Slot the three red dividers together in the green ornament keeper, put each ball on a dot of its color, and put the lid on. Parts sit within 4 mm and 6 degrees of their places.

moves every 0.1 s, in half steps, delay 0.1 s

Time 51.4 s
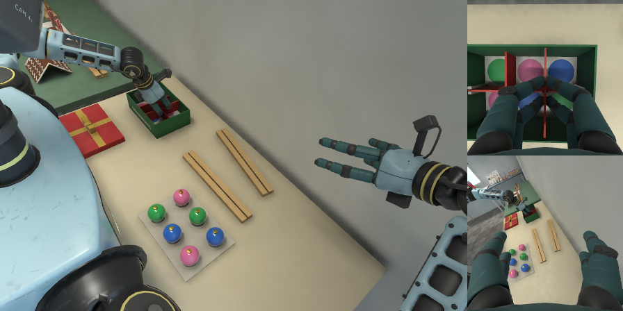C549 R562598342454545577589530535112t519434631i519566631m481566631r481434631e545614250 L451673452525594524564502423000t519507630i519493630m481494631r481507631e371593412

L499512498
L498512496
L498512496
L499510498
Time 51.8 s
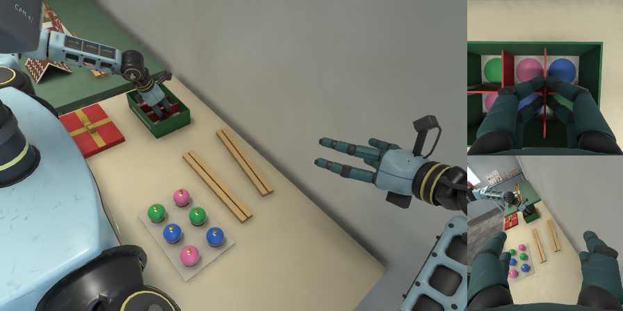C549 R562598342454545577589530535112t519434631i519566631m481566631r481434631e545614250 L451675452525594524564502423000t519507630i519493630m481494631r481507631e371593412

L500506500
L499504498
hold
hold
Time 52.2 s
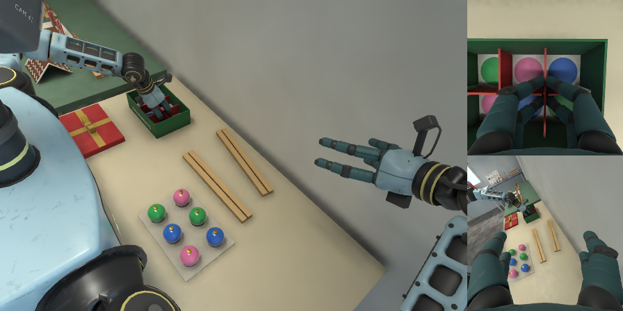C549 R562598342454545577589530535112t519434631i519566631m481566631r481434631e545614250 L451677452525594524564502423000t519507630i519493630m481494631r481507631e372594413

hold
hold
hold
Lt500493497i500513493m500514493r500486493
Lt500499500i500502499m500503499r500498499
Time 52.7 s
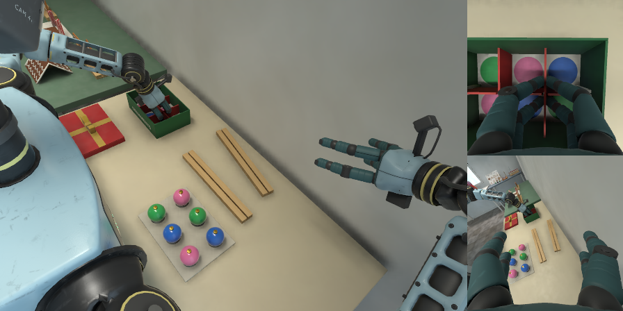C549 R562598342454545577589530535112t519434631i519566631m481566631r481434631e545614250 L451677452525594524564502423000t519507630i519493630m481493631r481507631e372594413

Lt500502500i500498500m500498500r500502500
Lt500504500i500496500m500496500r500504500
Lt500506500i500494500m500493500r500507500
L500500500t500507500i500494500m500493500r500507500
Lt500504500m500495500r500505500
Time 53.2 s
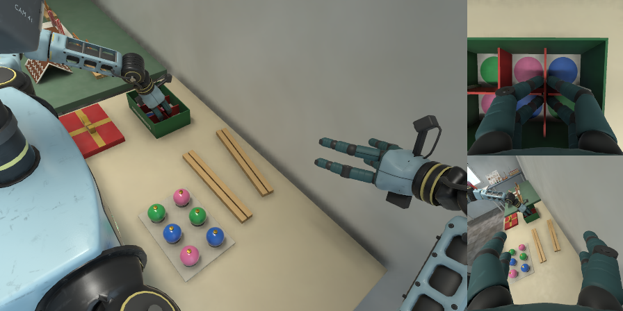C549 R562598342454545577589530535112t519434631i519566631m481566631r481434631e545614250 L451677452525594524564502423005t519511631i519489631m481490631r481511631e372594413

Lr500502500
hold
hold
hold
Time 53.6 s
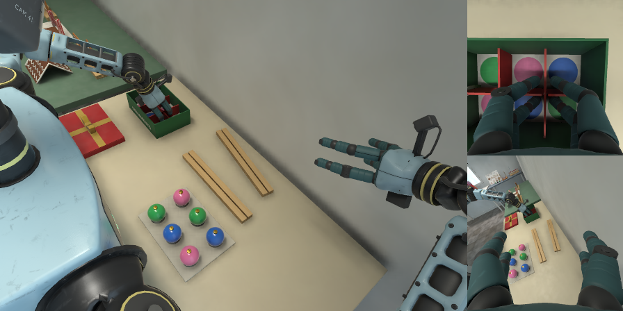C549 R562598342454545577589530535112t519434631i519566631m481566631r481434631e545614250 L451677452525594524564502423014t519515631i519485631m481485631r481515631e372594413

hold
L499480498
L499458498t500507501i500494501m500494500r500506500
L503432496t500519501i500482501m500482500r500518500
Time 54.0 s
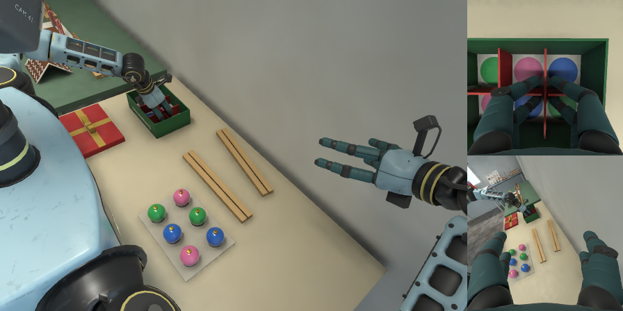C549 R562598342454545577589530535112t519434631i519566631m481566631r481434631e545614250 L451677452525594524564502423014t519515631i519485631m481485631r481515631e372594413

L513418494t500520500i500480500m500480500r500520500
L544416489500506500500
Re501498502 L577426484500514500500e544486525
L598448478501526497500t500502500
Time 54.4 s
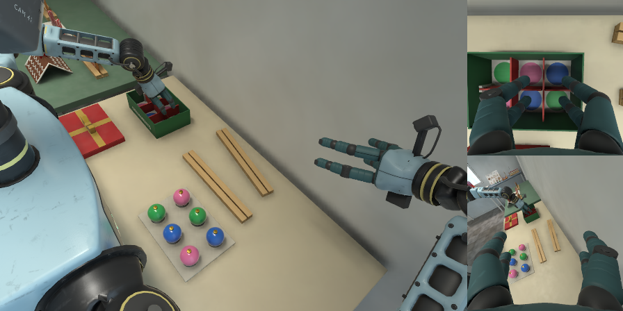C549 R562598342454545577589530535112t519434631i519566631m481566631r481434631e545614250 L453664451526594524564502423050t519534631i519468631m481467632r481533631e370592412

L601466479503536496500
L594482478502542495500
L588490479502544495500
L585494478502546495500
